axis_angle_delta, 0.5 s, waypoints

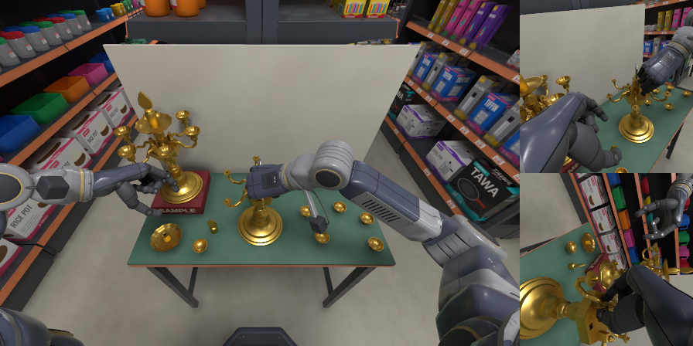R 451 -3 231, 52 6 -85, -12 99 -1, 1, tips 15 35 124, 16 56 125, 6 45 63, -10 42 56, -22 42 51. L 386 212 292, -6 -52 -85, -90 40 -18, 32, tips 15 -14 124, 15 -79 125, 6 -43 74, -10 -40 66, -21 -39 59. Base. Head 0 47. Camera 113 1 672, 68 0 -73, 0 -100 0

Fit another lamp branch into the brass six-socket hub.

right position: -0.1 0.5 -0.8; rotation: -0.05 0.01 -1.00 10.4; gripper: 0.0; thumb: 0.4 3.0 -1.4; index: 0.6 -2.9 -1.5; middle: 0.0 0.0 0.0; ring: 0.0 0.0 0.0; little: 0.0 0.0 0.0
left position: 0.0 0.0 0.0; gripper: 3.2; thumb: 0.0 0.0 0.0; index: 0.0 0.0 0.0; middle: 0.0 0.0 0.0; little: 0.0 0.0 -0.1
base: 0.0 0.0 0.0
